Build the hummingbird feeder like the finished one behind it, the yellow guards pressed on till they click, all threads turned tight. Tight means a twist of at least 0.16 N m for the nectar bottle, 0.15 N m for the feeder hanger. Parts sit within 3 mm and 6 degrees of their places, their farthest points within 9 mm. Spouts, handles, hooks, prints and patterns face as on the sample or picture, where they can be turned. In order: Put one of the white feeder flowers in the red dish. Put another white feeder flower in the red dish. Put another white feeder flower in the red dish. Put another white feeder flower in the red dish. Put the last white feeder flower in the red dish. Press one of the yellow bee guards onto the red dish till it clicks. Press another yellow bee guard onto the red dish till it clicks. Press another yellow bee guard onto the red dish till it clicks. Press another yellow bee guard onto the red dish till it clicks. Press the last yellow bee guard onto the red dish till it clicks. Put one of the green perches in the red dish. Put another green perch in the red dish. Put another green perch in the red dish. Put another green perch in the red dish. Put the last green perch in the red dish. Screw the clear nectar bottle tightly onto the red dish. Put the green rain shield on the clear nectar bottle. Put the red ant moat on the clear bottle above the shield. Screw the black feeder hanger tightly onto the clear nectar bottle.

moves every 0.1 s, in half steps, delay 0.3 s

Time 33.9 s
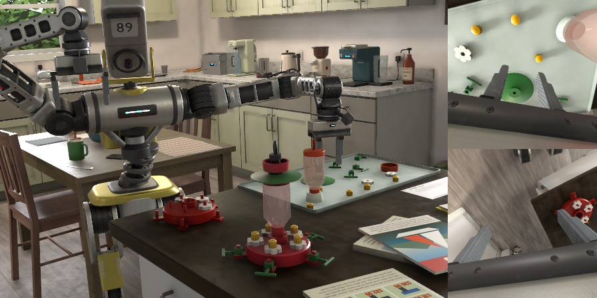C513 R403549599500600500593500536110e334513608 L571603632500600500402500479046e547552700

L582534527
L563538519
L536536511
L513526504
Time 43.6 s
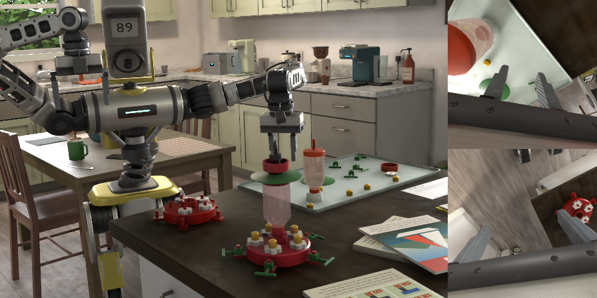C513 R403549599500600500593500536110e334513608 L538595624505600509407501536045e546545690

L597500546502512499500
L597500544504510499500
L598500542505510497500
L598500541503512497500
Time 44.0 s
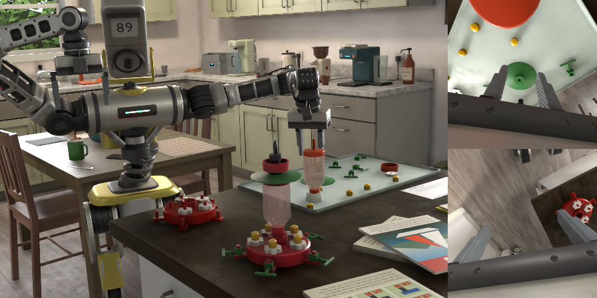C513 R403549599500600500593500536110e334513608 L559595634507599510410502544045e547551700

L599502539503512497500
L599504539503510497500e500492494
L600508537503510497500
L600510537503512497500
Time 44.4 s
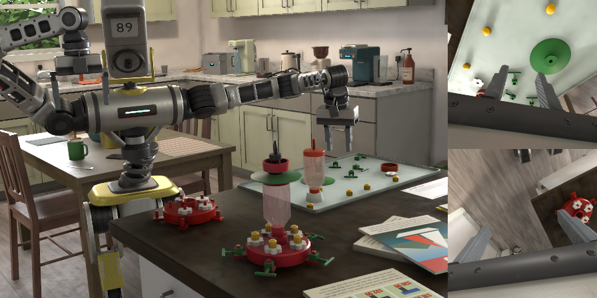C513 R403549599500600500593500536110e334513608 L580595644508599512414501551045e547553702

L598522536503512497500
L596532534503512497500
L585546528503512497500
L568560523503510497500
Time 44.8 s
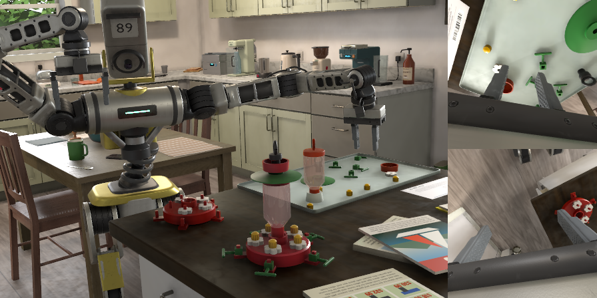C513 R403549599500600500593500536110e334513608 L602598653510599514418500558045e547551698

L546562514503508497500
L524550503501506496500
L509530499
L501512496501502498500
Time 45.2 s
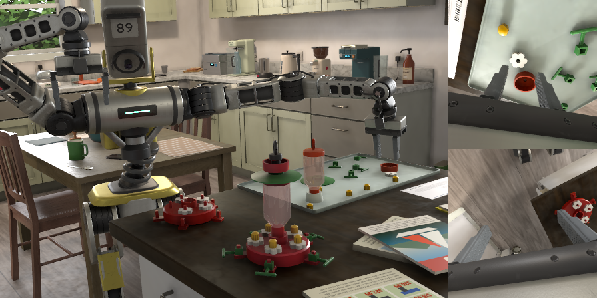C513 R403549599500600500593500536110e334513608 L617610659512598516423499563045e548555686

L499504498
hold
hold
L501510498
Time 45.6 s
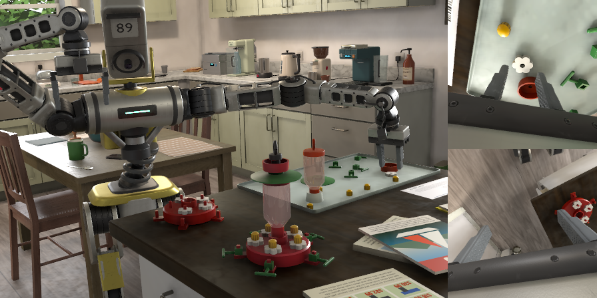C513 R403549599500600500593500536110e334513608 L618614658513598516424500565045e548556686

L501520496
L499524496
L499524498
L500514500498500499500
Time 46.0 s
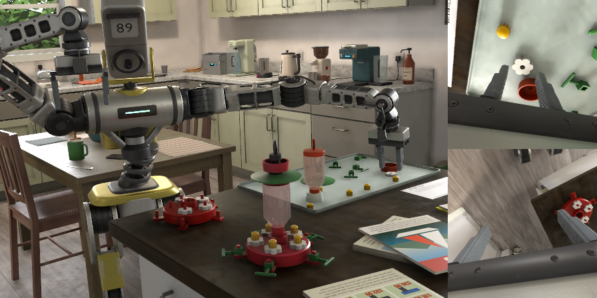C513 R403549599500600500593500536110e334513608 L618616658514598516424500565045e548557685

hold
hold
L500500500500500500485
hold
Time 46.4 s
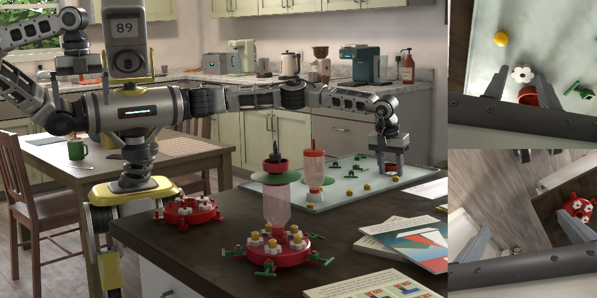C513 R403549599500600500593500536110e334513608 L618620658514598515424501565045e548558685

hold
hold
L500500500500500500496
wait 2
L494486498
L486470498
L462466495500502500500
